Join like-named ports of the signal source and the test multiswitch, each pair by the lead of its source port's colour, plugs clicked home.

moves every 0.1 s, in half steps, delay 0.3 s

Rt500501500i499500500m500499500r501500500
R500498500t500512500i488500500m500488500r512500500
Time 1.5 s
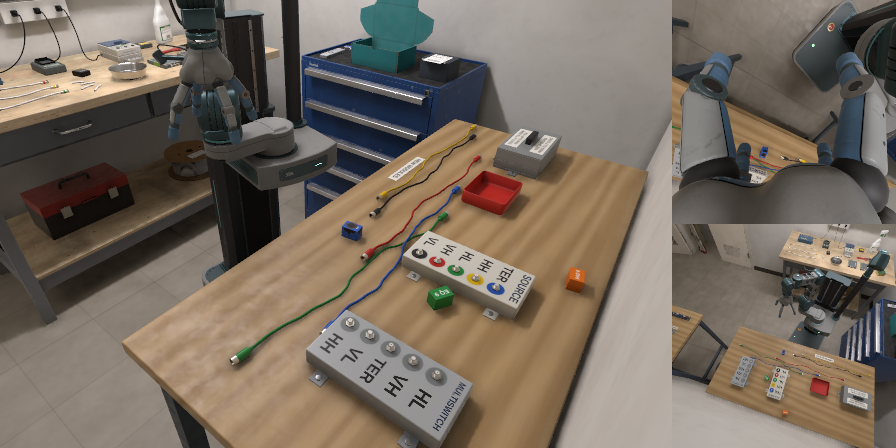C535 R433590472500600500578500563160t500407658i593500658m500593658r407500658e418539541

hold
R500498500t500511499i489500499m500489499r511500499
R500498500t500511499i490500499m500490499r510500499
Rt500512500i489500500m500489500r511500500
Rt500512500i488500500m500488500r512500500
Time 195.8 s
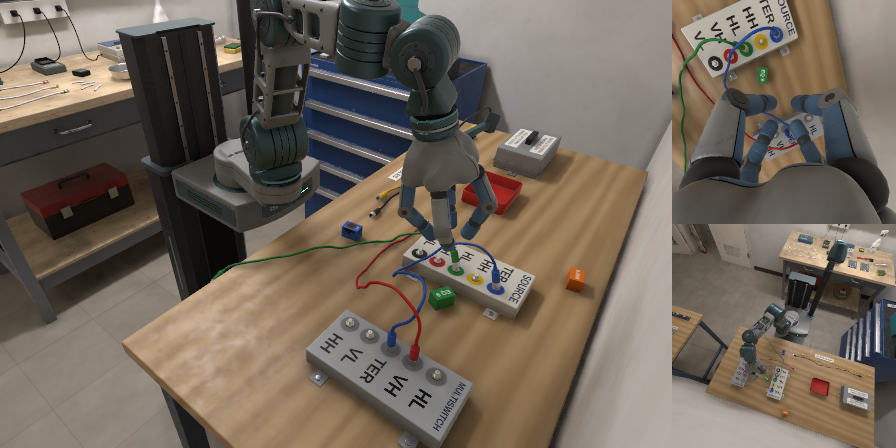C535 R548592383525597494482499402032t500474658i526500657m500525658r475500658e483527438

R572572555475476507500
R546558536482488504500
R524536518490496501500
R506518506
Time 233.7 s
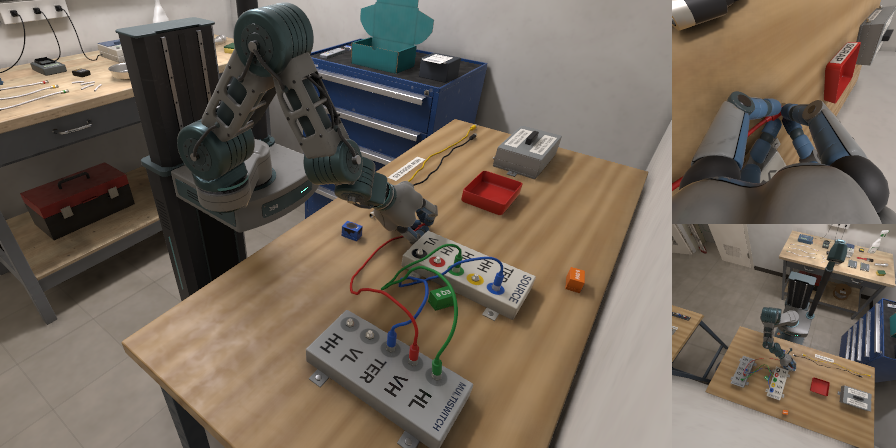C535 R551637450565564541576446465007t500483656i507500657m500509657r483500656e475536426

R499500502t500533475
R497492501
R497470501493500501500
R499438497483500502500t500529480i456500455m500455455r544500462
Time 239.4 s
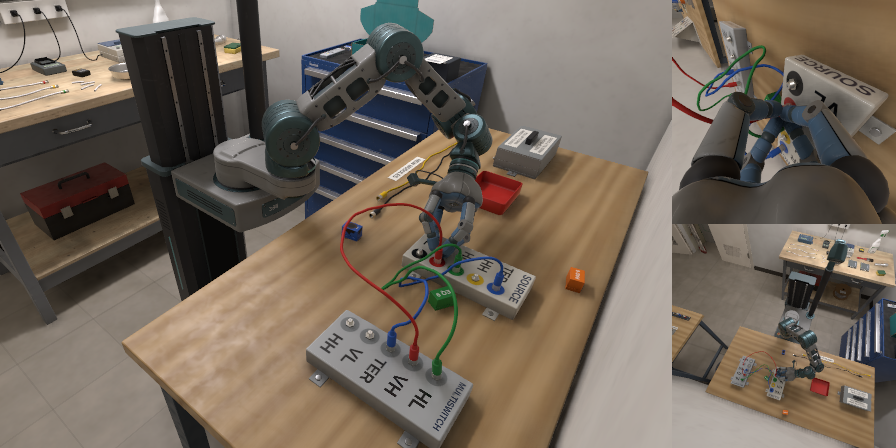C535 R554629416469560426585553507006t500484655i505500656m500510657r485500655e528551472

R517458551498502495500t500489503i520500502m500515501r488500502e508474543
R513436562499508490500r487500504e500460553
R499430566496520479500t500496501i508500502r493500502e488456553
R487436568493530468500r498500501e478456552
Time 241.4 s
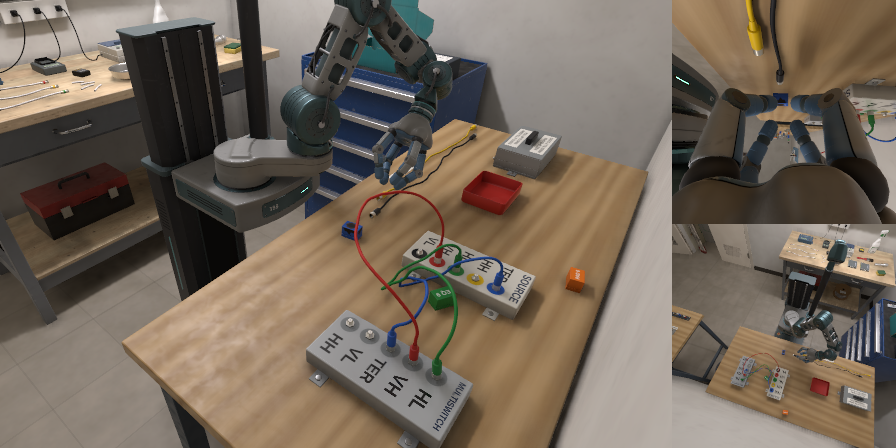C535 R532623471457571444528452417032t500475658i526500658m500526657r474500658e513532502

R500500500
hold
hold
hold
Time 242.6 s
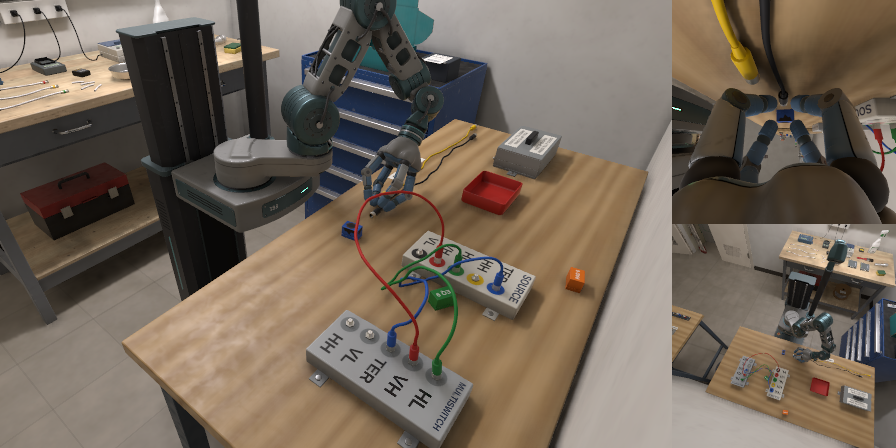C535 R526635465457570444526450417032t500475658i526500658m500526657r474500658e516533500

R500500500
hold
hold
R500502500t500505500i495500500m500495500r506500500
R500506500
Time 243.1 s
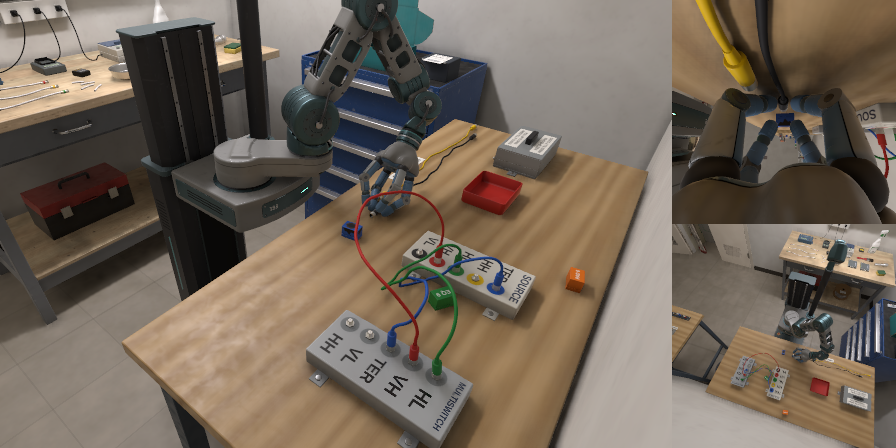C535 R526636464457571444526450417032t500475658i525500658m500526657r474500658e516533499

R500508500t500505500i495500500m500495500r506500500
R500508500t500501500i498500500m500495500r506500500
R501508498t500499500i501500500m500495500r506500500
R501508498m500495500r506500500
R501508498m500495500r506500499
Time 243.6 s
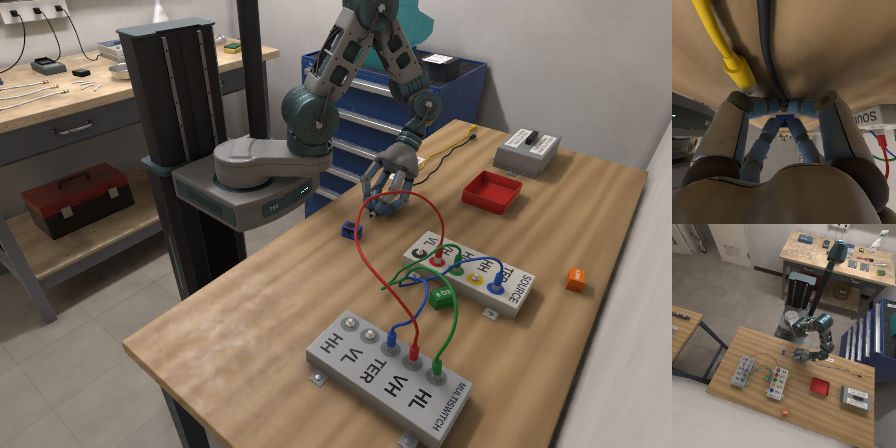C535 R526637464457571444526450417021t500480657i520500657m500520657r481500658e517533500

R501508498m500495500r506500500
Rm500495500r506500500
Rm500495500r505500500
Ri502500501m500494500r505500500
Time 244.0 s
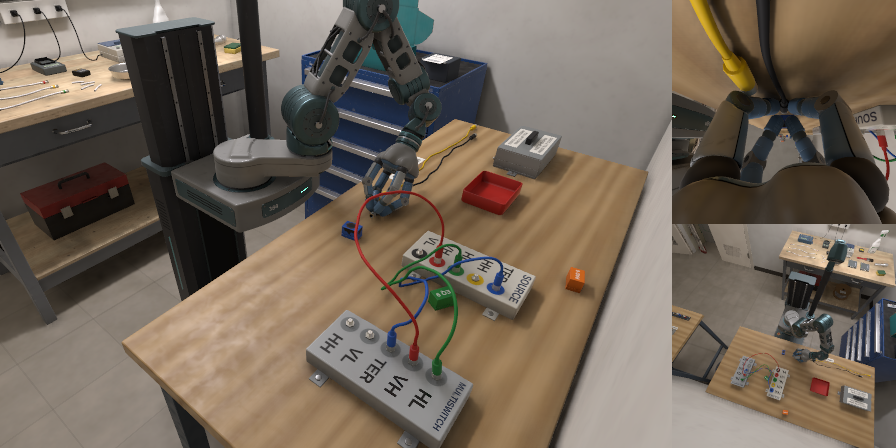C535 R526637464457571444526450417015t500480657i520500656m500514658r488500658e517533500

Rm500493499r505500499
Rt500506497i491500496m500487492r513500492
Rt500520488i470500481m500466474r534500473
R501508498t500532478i454500462m500452452r548500451
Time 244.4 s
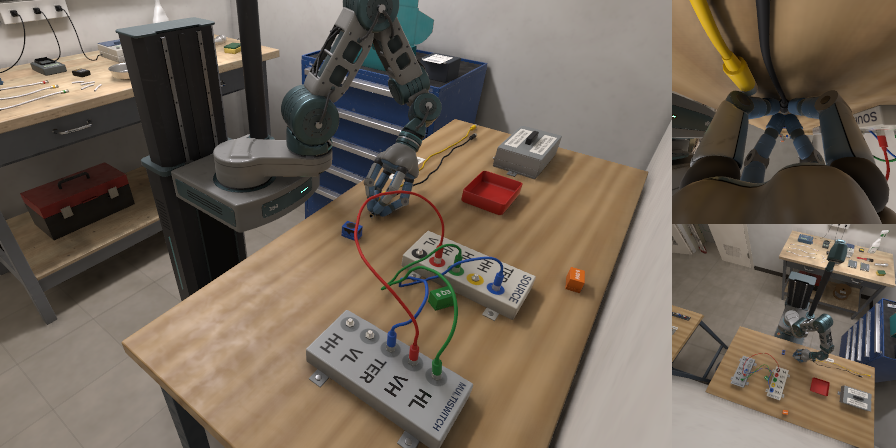C535 R526637464457571444526450417012t500480657i520500656m500512659r490500659e517533500

Rt500534475i452500456m500450446r549500445
Rm500451446
hold
Rr548500447
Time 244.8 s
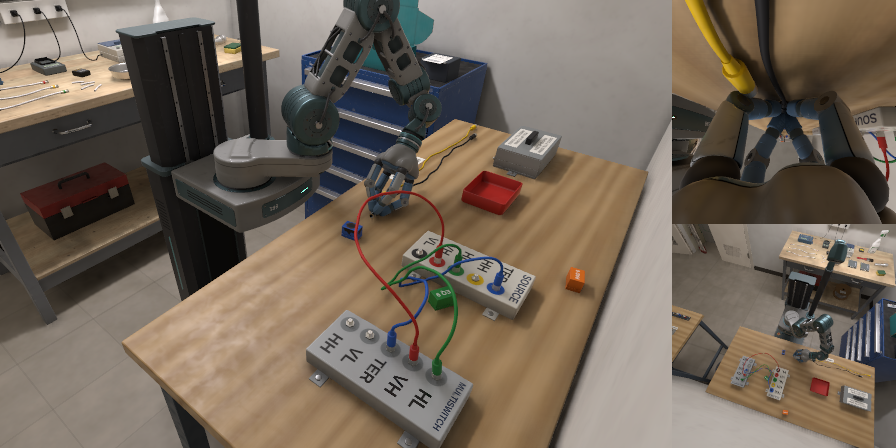C535 R526638464457571444526450417006t500483655i517500655m500509657r494500657e517534500

R500502500
R501496498
R500478496501500498500
R499450490505500496500t500530478i455500459m500452449r547500449
R493430475510500490500t500526483i460500467m500457459r542500459
R487422454515502481500t500524485i462500471m500459463r540500463
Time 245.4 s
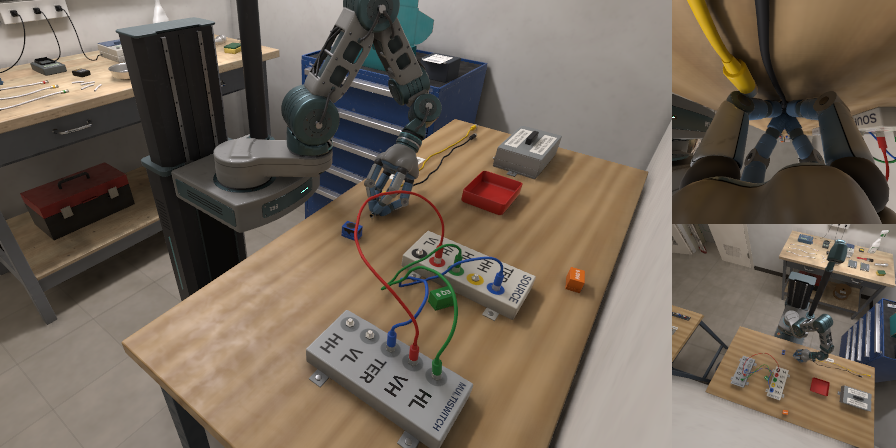C535 R526637464457571444526450417006t500484654i517500655m500509657r494500657e516533499

R476426424520504470500t500527482i458500466m500456457r544500457
R461434395523504460500t500531478i455500459m500452450r547500450
R446444380525506457500t500532477i453500456m500451447r548500447
R440458379526506458500
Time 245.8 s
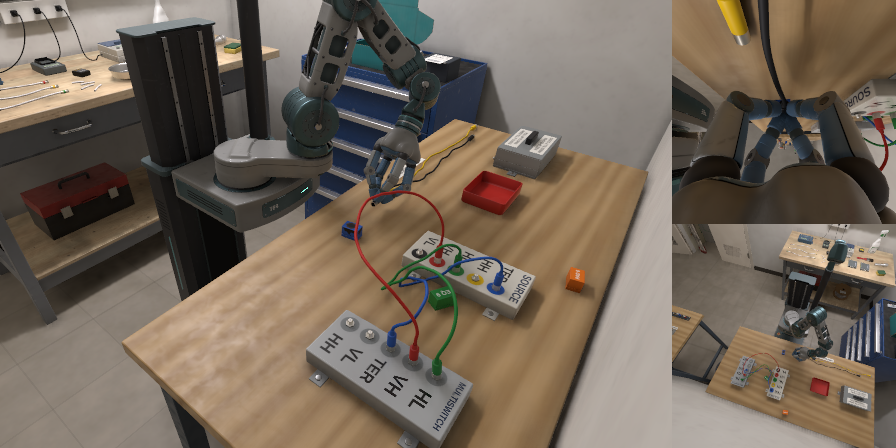C535 R525623457465580451520455413007t500483655i517500655m500509657r494500657e493524485

R444472397523506463500e341536444
R454484423516506472500e379526434
R460490445511504481500t500528481i457500463m500454454r545500454e411518450
R465492457511504485500t500524485i462500471m500459463r540500463e433514485
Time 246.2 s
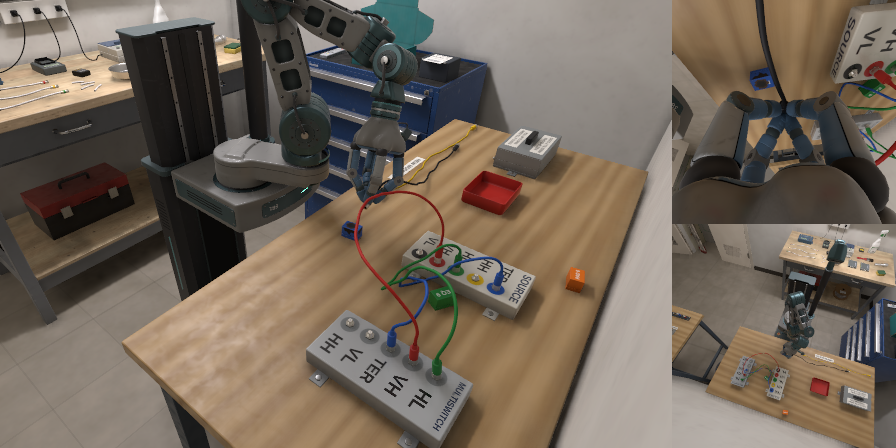C535 R515613434491594469505469405006t500484654i517500655m500509657r494500656e455529470

R464492454512504484500t500522486i464500473m500461466r538500466e447510512
R449494432517508478500e457502526
R431492408522510469500t500524485i462500470m500459463r540500463
R422494394527512465500t500527482i458500465m500455457r544500457
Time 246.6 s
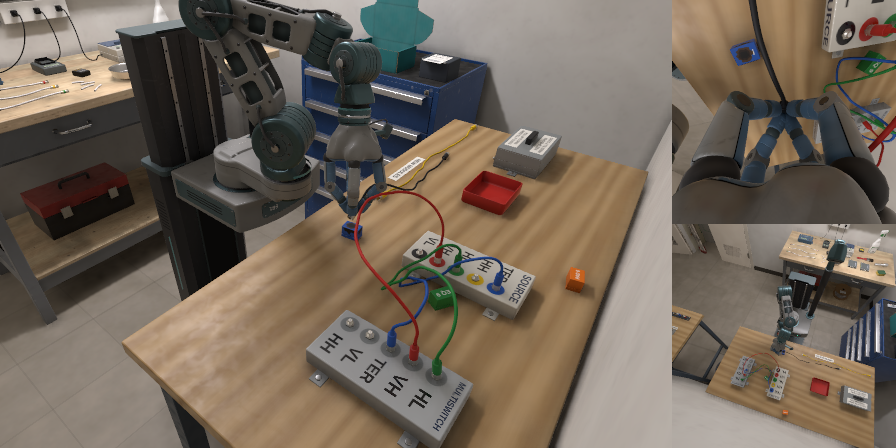C535 R507611423504597478498478403007t500483655i517500655m500509657r494500657e440532465

R428496388531514462500t500530479i455500459m500452450r547500450
R437504377534516460500t500532477i453500456m500451447r548500447
R443510366536518456500
R463516371537520459500
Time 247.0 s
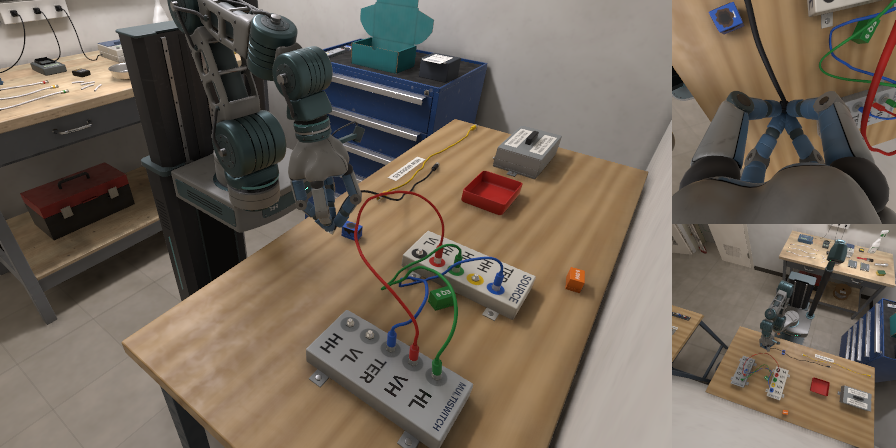C535 R494610404523597493488495401007t500483654i517500655m500509657r494500657e439527463

R493520383535520462500
R539532391533516466500
R575546396531512469500
R588554414527510476500
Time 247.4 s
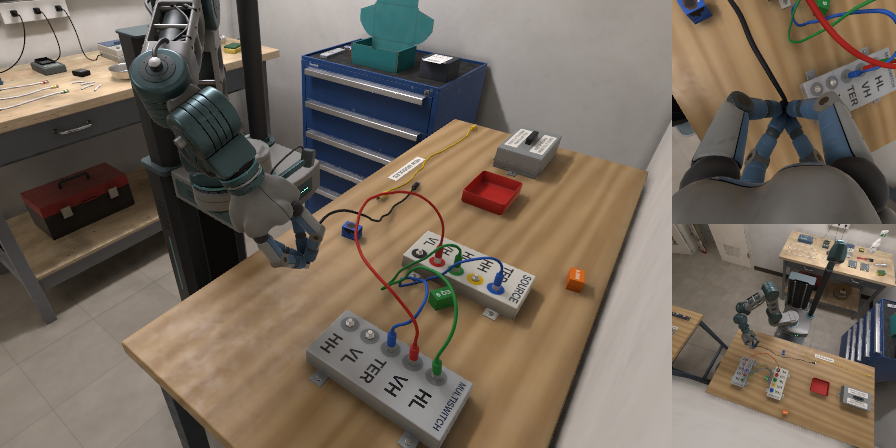C535 R485611379549586512479525406006t500484654i517500655m500509657r494500656e438527425

R586554441519506483500
R576540483510504490500
R568528518
R549514528
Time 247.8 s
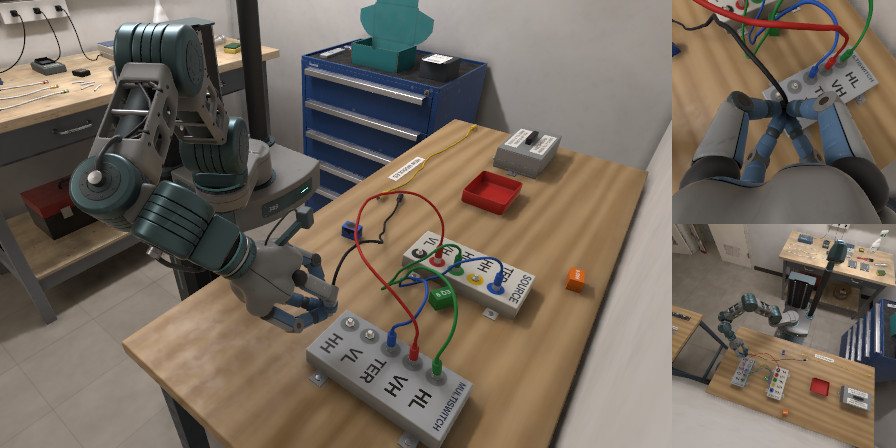C535 R499619360566571524478548415006t500484654i517500655m500509657r494500656e441546396

R528506520
Rt500530479i455500458m500452449r546500450
R505502503t500525484i459500466m500456459r542500459
Rt500522487i464500473m500461466r538500467
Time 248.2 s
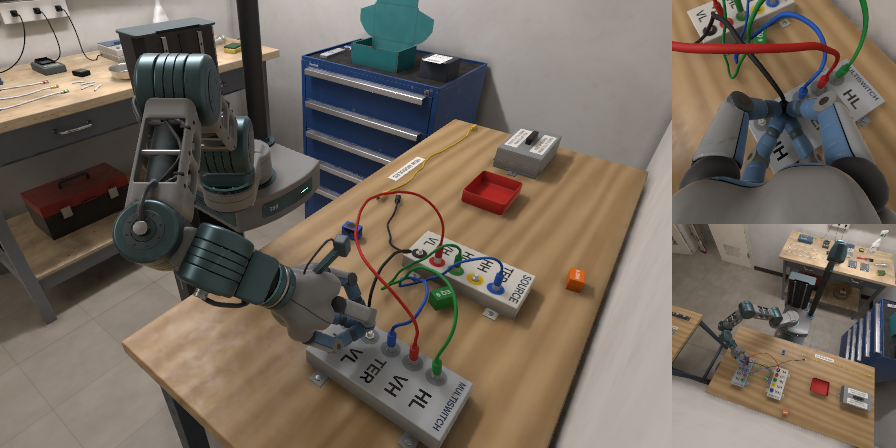C535 R511624362568569525479552417006t500484654i517500655m500509657r494500656e447545396

hold
hold
hold
hold
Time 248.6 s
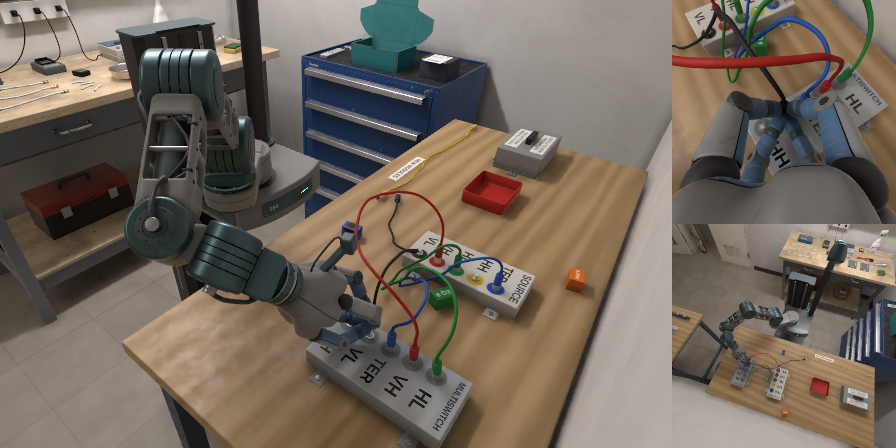C535 R512624363568569525479551417007t500483655i517500655m500510657r494500657e447545396

hold
hold
hold
hold
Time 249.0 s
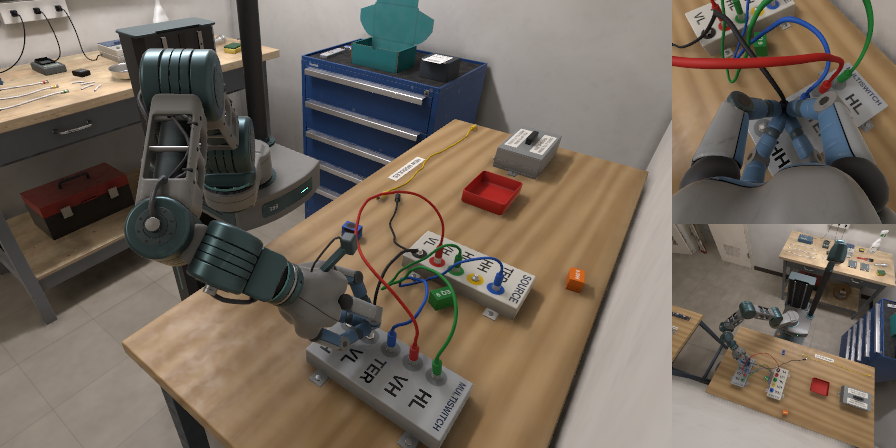C535 R512624363568569525479551417007t500483655i517500655m500510657r494500657e447545396

hold
hold
hold
hold
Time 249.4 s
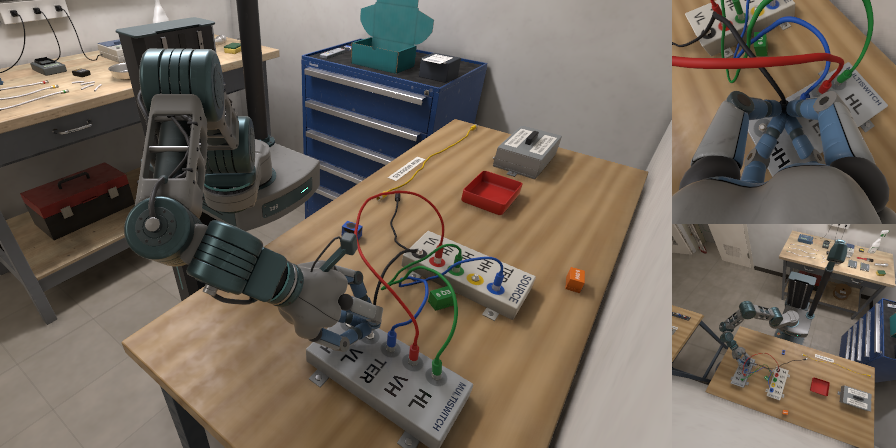C535 R512624363568569525479551417007t500483655i517500655m500510657r494500657e447545396

hold
hold
hold
hold
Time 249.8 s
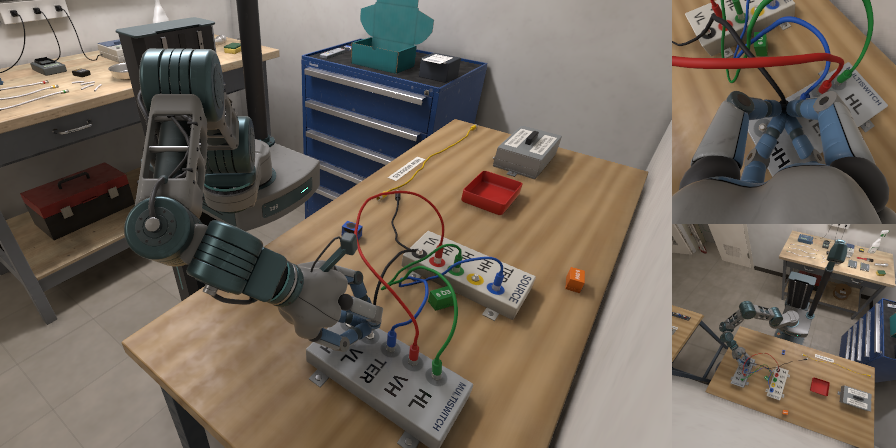C535 R512624363568569525479551417007t500483655i517500655m500510657r494500657e447545396

hold
hold
hold
hold
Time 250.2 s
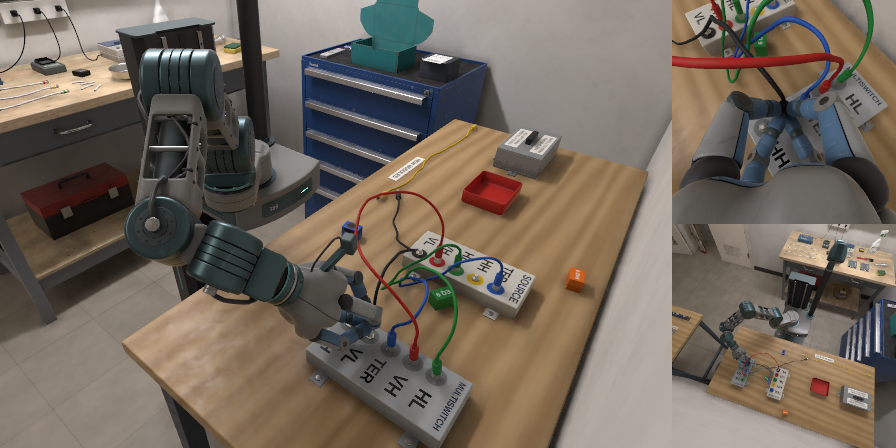C535 R512624363568569525479551417007t500483655i517500655m500510657r494500657e447545396

hold
hold
hold
hold
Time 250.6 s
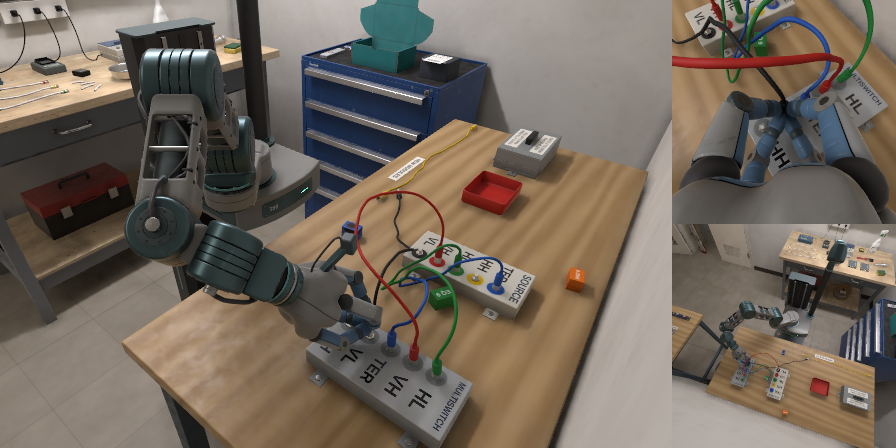C535 R512624363568569525479551417007t500483655i517500655m500510657r494500657e447545396

Rt500522487i463500472
hold
hold
hold
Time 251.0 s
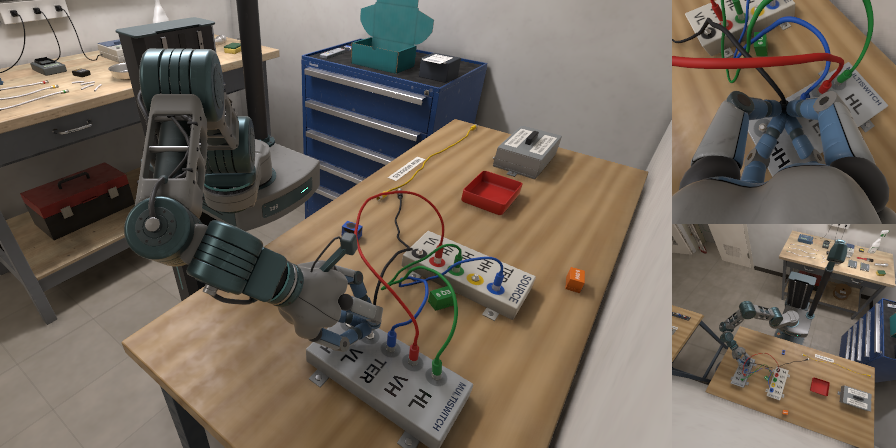C535 R512624363568569525479551417007t500483655i517500655m500510657r494500657e447545396

hold
hold
hold
hold
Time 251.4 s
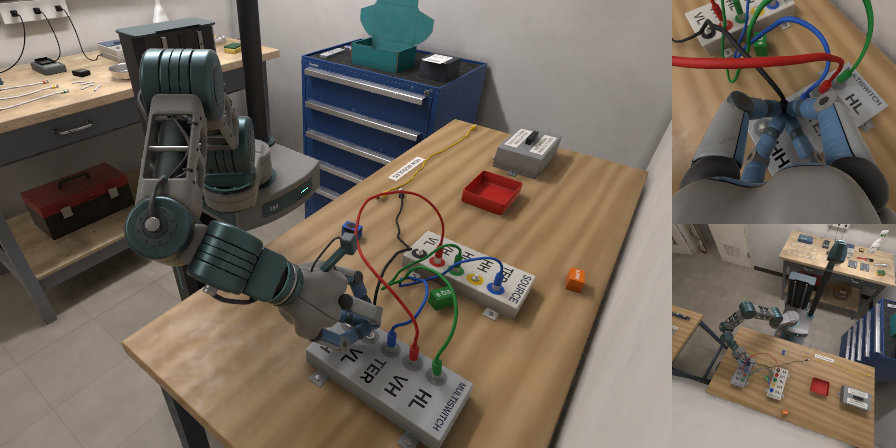C535 R512624363568569525479551417007t500483655i517500655m500510657r494500657e447545396

hold
hold
hold
hold
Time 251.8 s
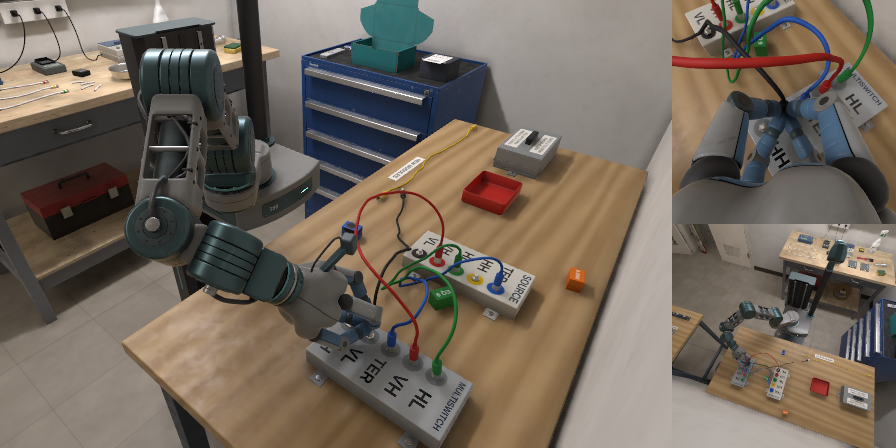C535 R512624363568569525479551417007t500483655i517500655m500510657r494500657e447545396

hold
hold
hold
hold
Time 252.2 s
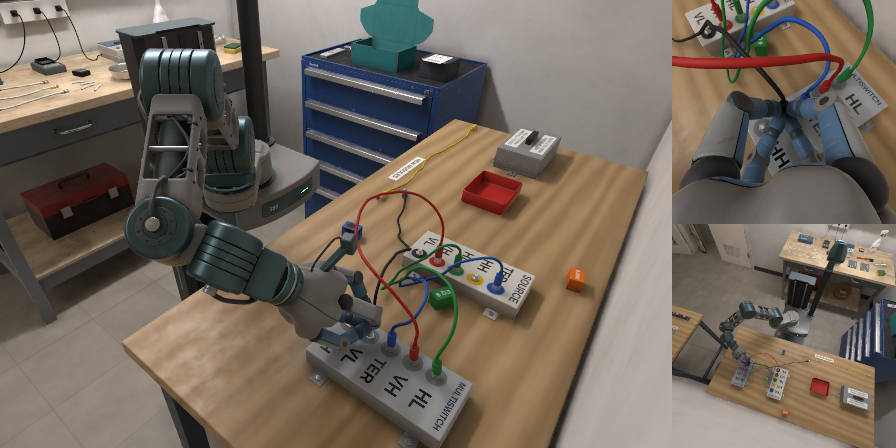C535 R512624363568569525479551417007t500483655i517500655m500510657r494500657e447545396

hold
hold
hold
hold
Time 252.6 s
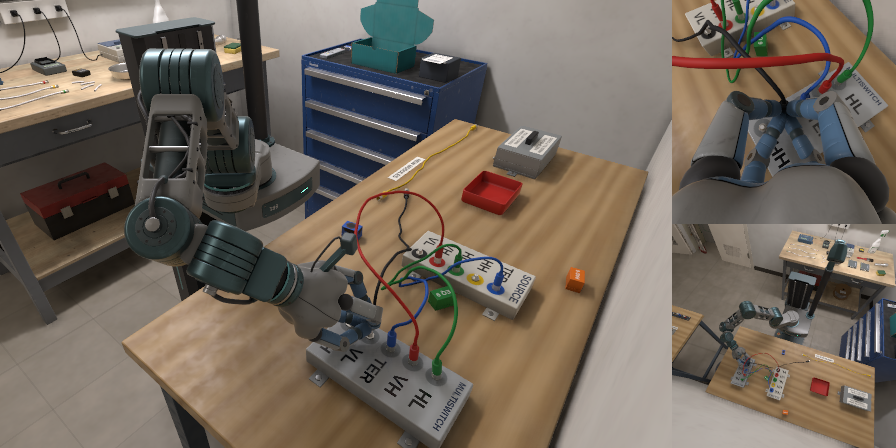C535 R512624363568569525479551417007t500483655i517500655m500510657r494500657e447545396

hold
hold
hold
hold
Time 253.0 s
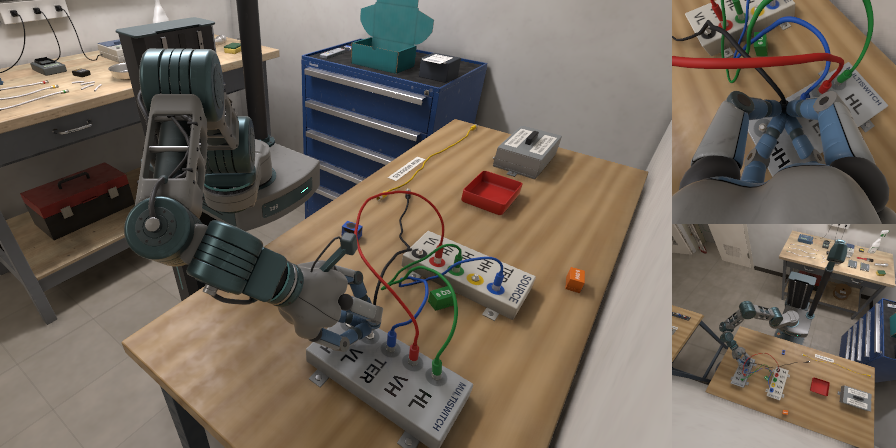C535 R512624363568569525479551417007t500483655i517500655m500510657r494500657e447545396

hold
hold
hold
hold
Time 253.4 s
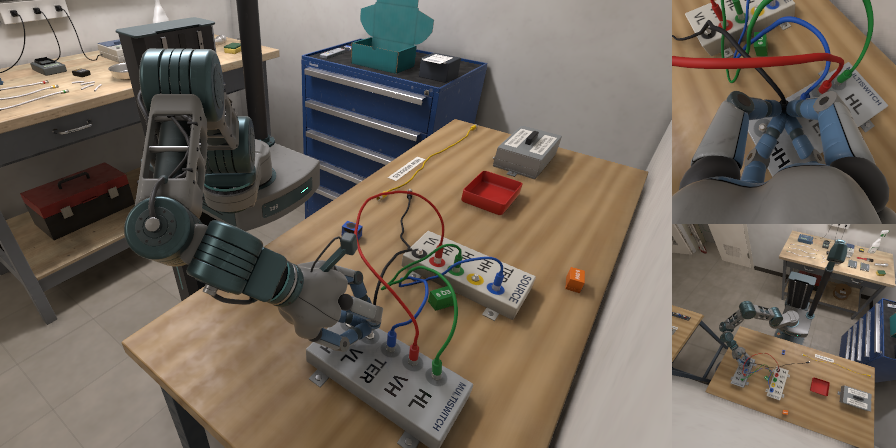C535 R512624363568569525479551417007t500483655i517500655m500510657r494500657e447545396

hold
hold
hold
hold
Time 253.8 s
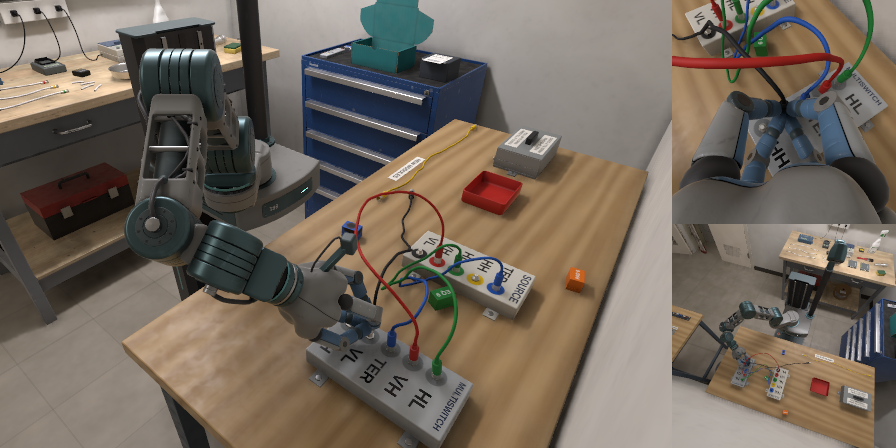C535 R512624363568569525479551417007t500483655i517500655m500510657r494500657e447545396

hold
hold
hold
Rt500521488i463500471
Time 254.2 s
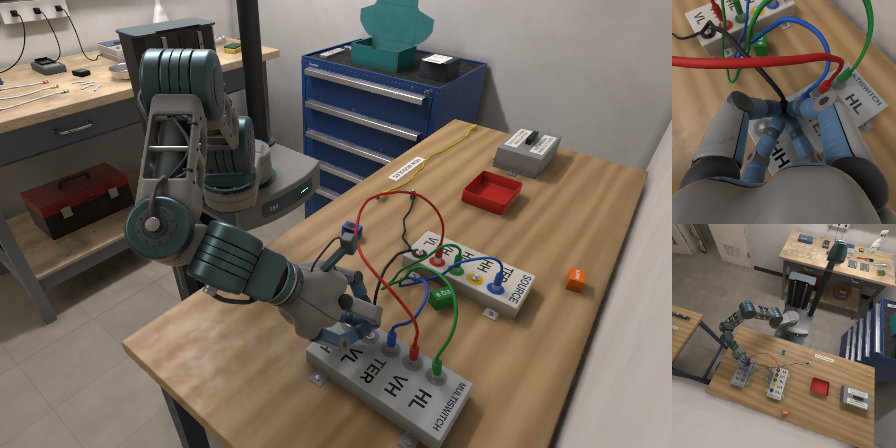C535 R512624363568569525479551417007t500483655i517500655m500510657r494500657e447545396

hold
hold
hold
hold
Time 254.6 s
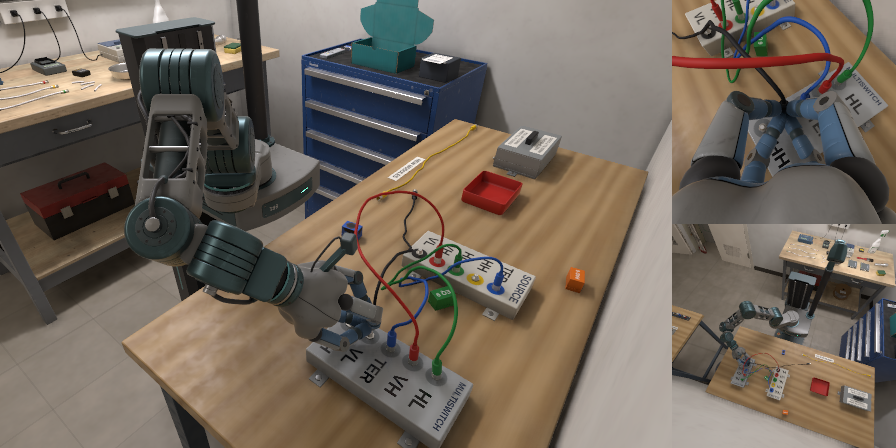C535 R512624363568569525479551417008t500483655i517500655m500510657r494500657e447545396

hold
hold
hold
hold
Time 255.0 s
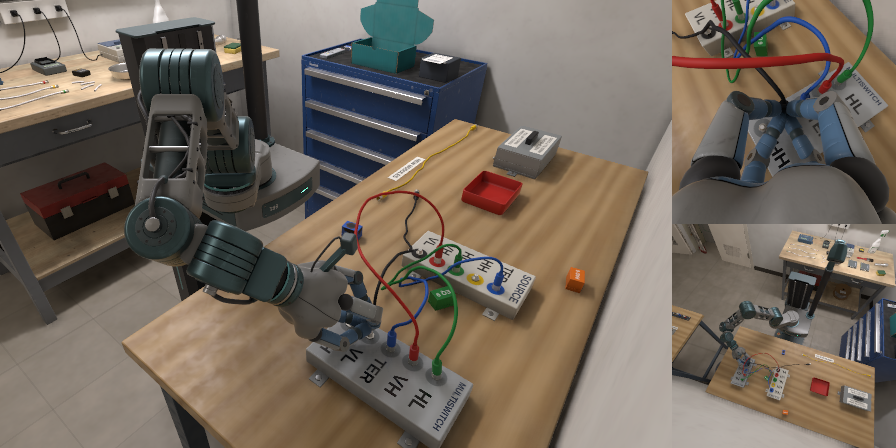C535 R512624363568569525479551417008t500483655i517500655m500510657r494500657e447545396

hold
hold
hold
hold
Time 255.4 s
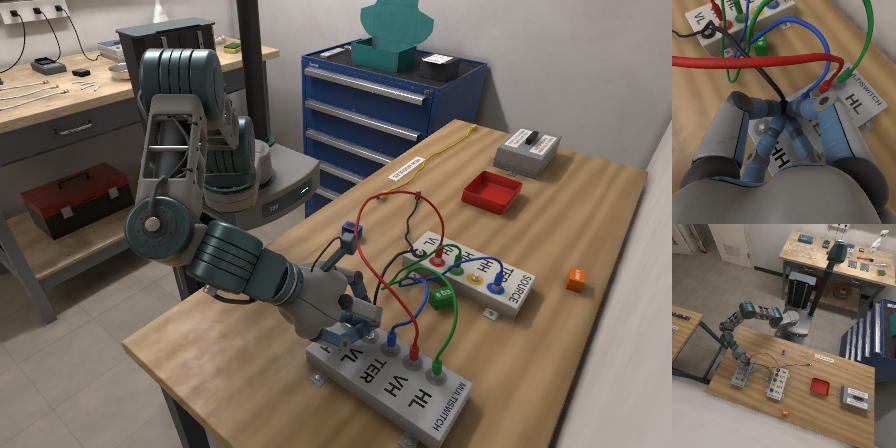C535 R512624363568569525479551417008t500483655i517500655m500510657r494500657e447545396

hold
hold
hold
hold
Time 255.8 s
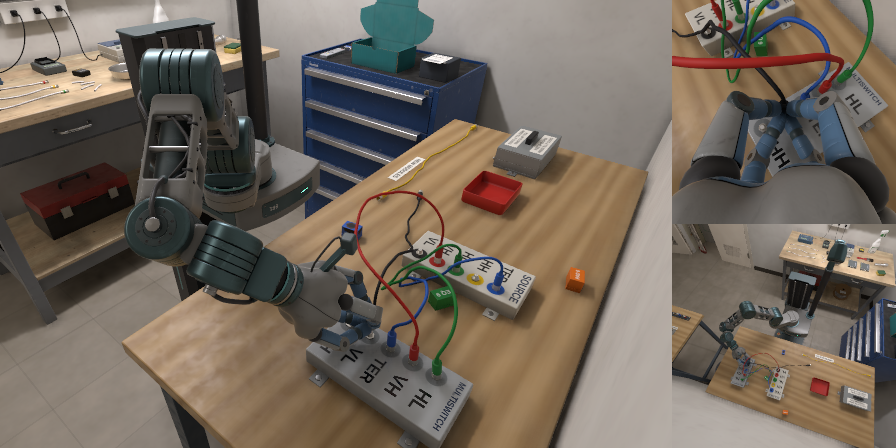C535 R512624363568569525479551417008t500483655i517500655m500510657r494500657e447545396

hold
hold
hold
hold
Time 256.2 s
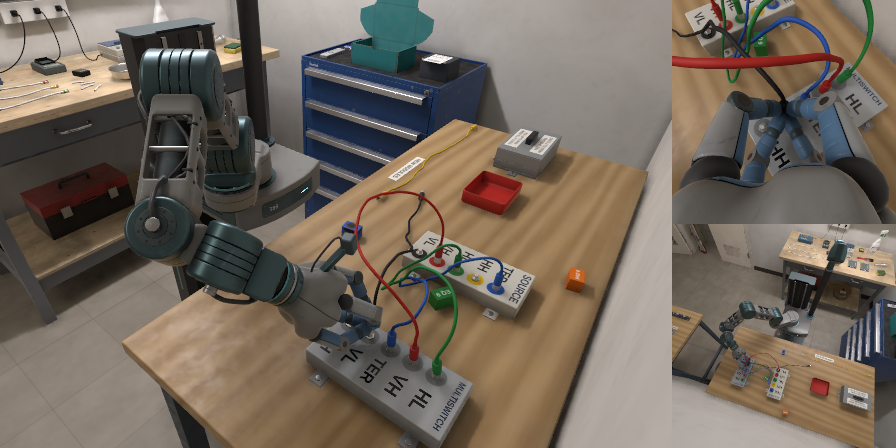C535 R512624363568569525479551417008t500483655i517500655m500510657r494500657e447545396

hold
hold
hold
hold
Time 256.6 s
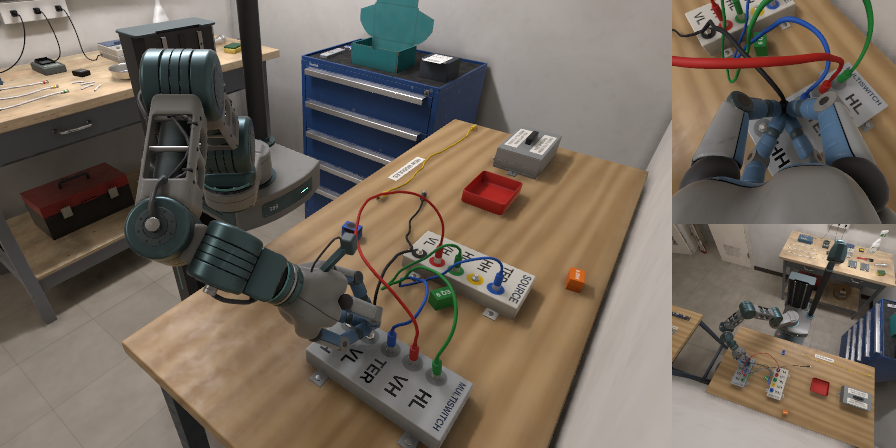C535 R512624363568569525479551417008t500483655i517500655m500510657r494500657e447545396

hold
hold
hold
hold
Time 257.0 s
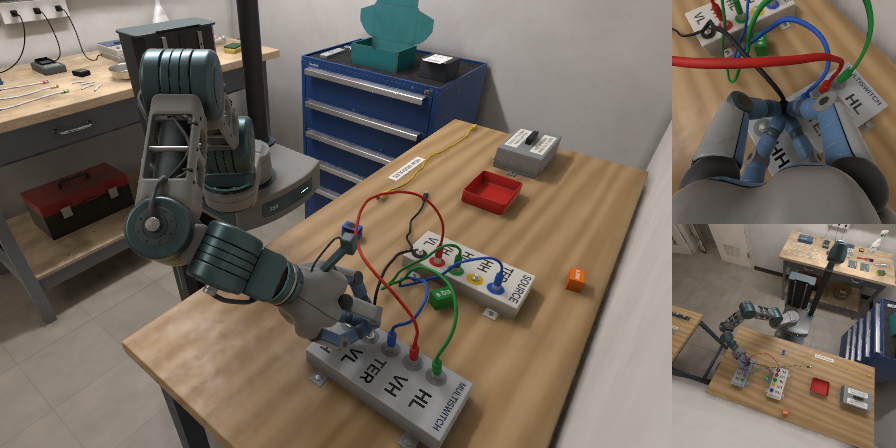C535 R512624363568569525479551417008t500483655i517500655m500510657r494500657e447545396

hold
hold
hold
hold
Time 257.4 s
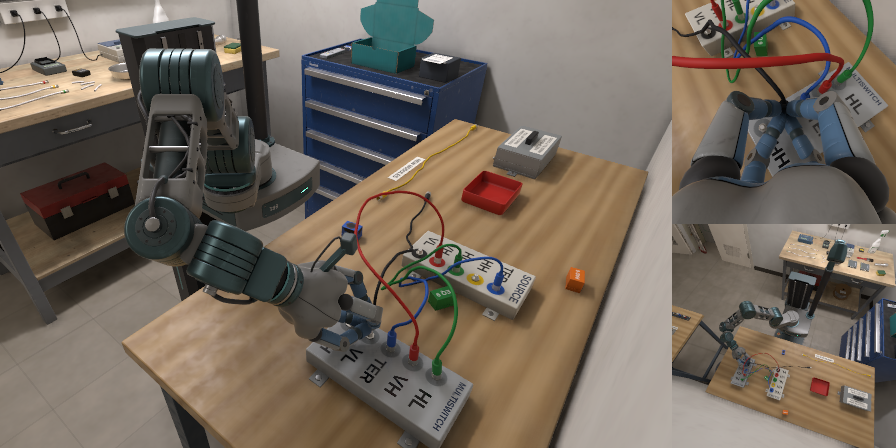C535 R512624363568569525479551417008t500483655i517500655m500510657r494500657e447545396

hold
hold
hold
hold
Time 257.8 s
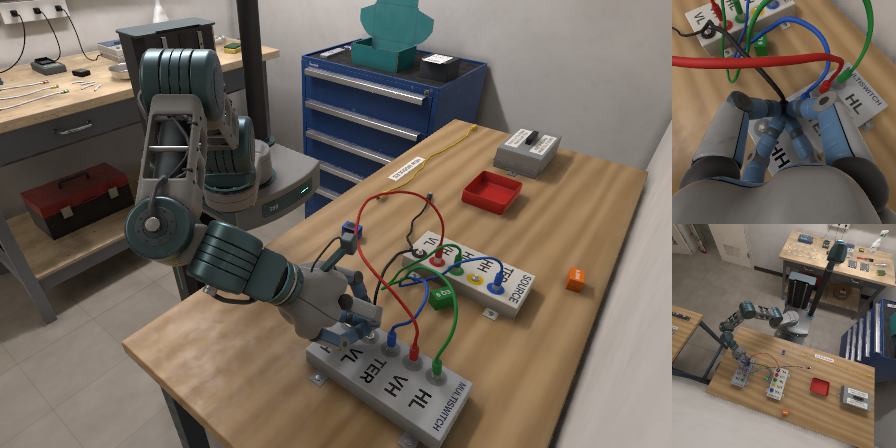C535 R512624363568569525479551417008t500483655i517500655m500510657r494500657e447545396

hold
Ri463499471
hold
Ri463499471
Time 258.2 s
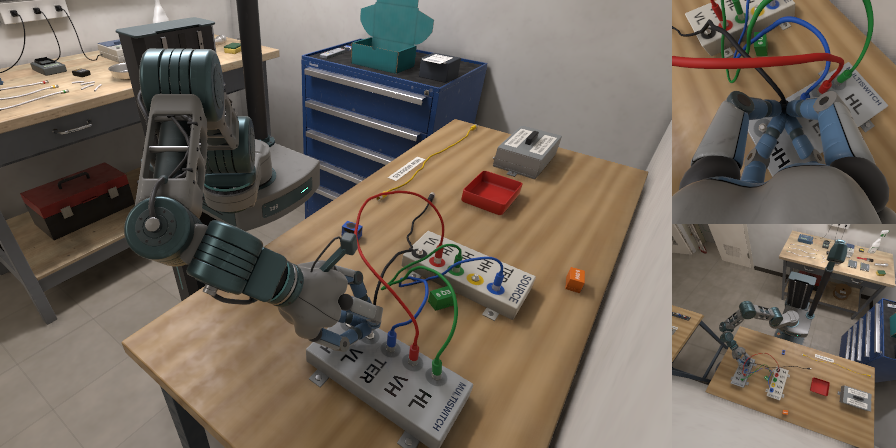C535 R512624363568569525479551417008t500483655i517500655m500510657r494500657e447545396

Ri463499470
hold
hold
hold
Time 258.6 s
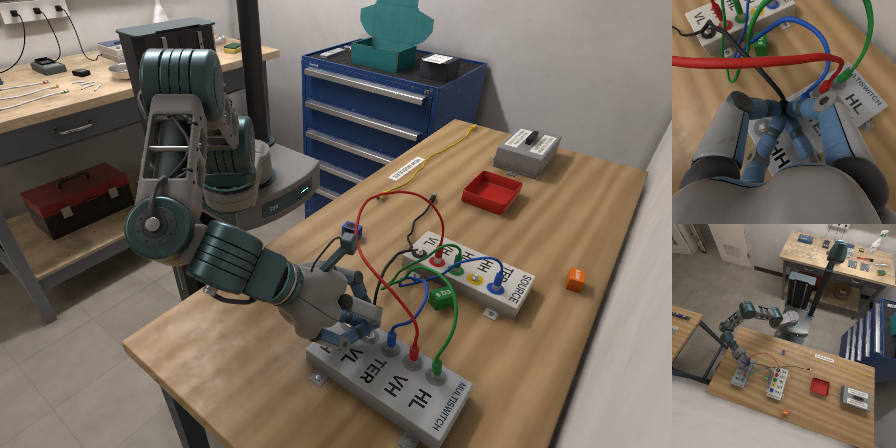C535 R512624363568569525479551417008t500483655i517500655m500510657r494500657e447545396

hold
hold
hold
hold
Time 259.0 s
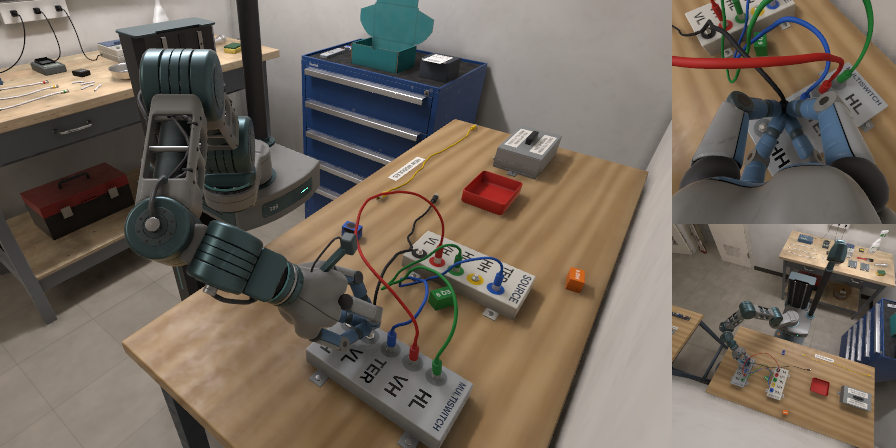C535 R512624363568569525479551417008t500483655i517500655m500510657r494500657e447545396

hold
hold
Ri463499470
Ri463499470
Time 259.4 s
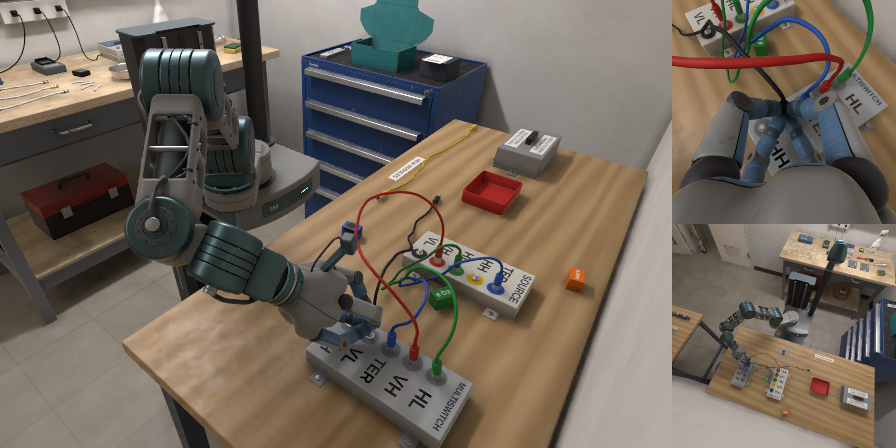C535 R512624363568569525479551417008t500483655i517500655m500510657r494500657e447545396

Ri463499470
Ri463499470
Ri463499470
Ri463499470
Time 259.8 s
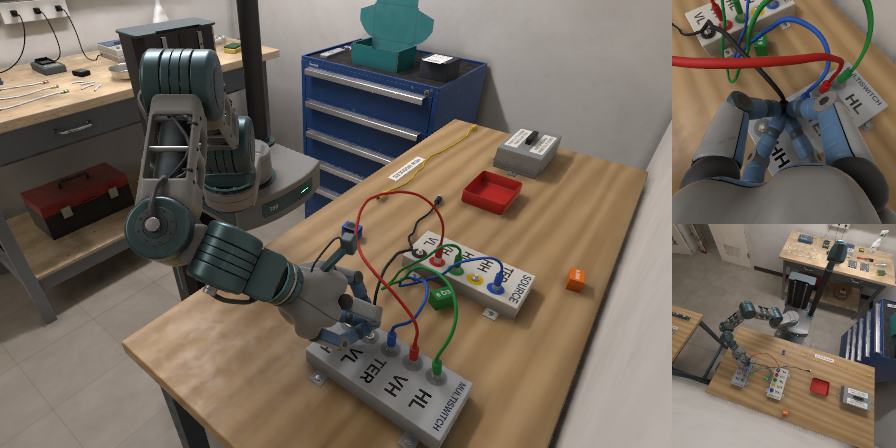C535 R512624363568569525479551417008t500483655i517500655m500510657r494500657e447545396

Ri463499470
Ri462499470
Ri462499470
Ri462499470
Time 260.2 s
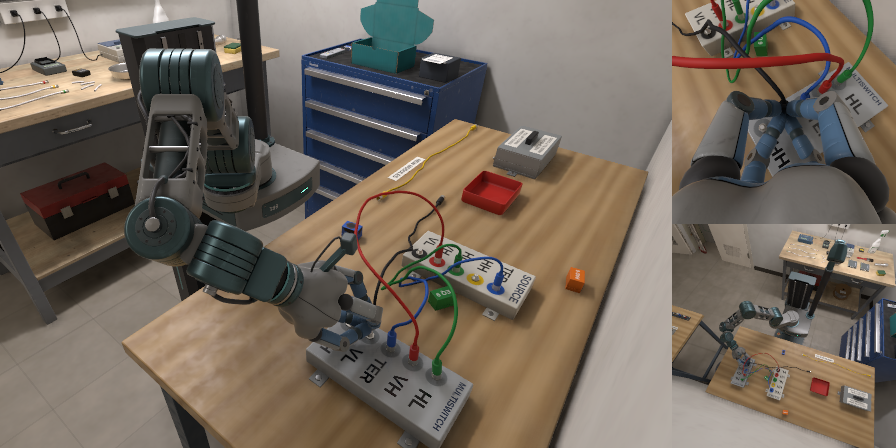C535 R512624363568569525479551417008t500483655i517500655m500510657r494500657e447545396

Ri463499470
Ri463499470
Ri462499470
Ri462499470
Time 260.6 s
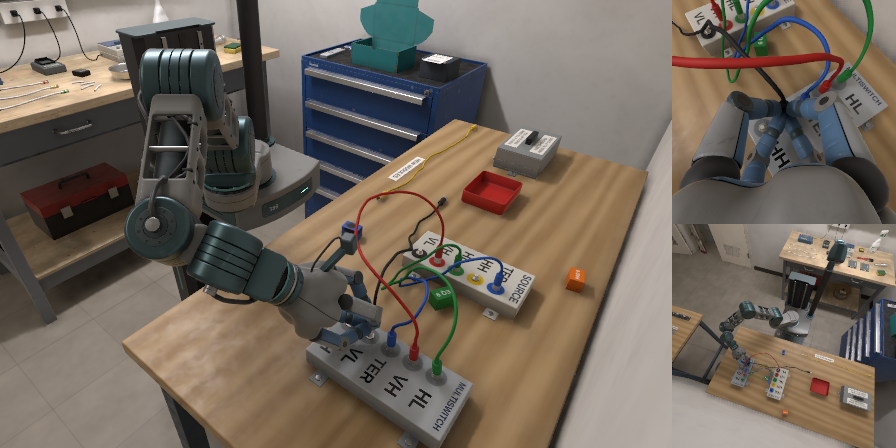C535 R512624363568569525479551417008t500483655i517500655m500510657r494500657e447545396

Ri462499470
Ri462499470
Ri462499470
Ri462498470
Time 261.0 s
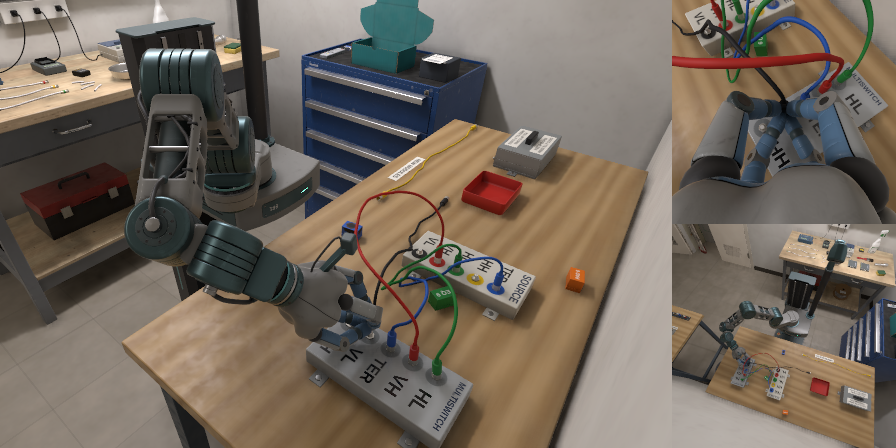C535 R512624363568569525479551417008t500483655i517500655m500510657r494500657e447545396

R500502500i462498470
R498512499497496498500i462498470
R497520498494494499500i462498470
R498522499i462498470
